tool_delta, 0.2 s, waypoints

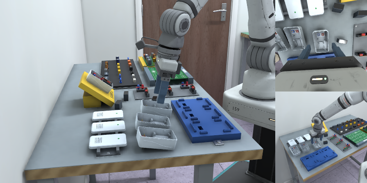R 57 306 806, -21 98 -1, -6 0 100, 74. Camera 1200, -1 34 94, 100 3 0

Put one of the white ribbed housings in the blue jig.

R500501522
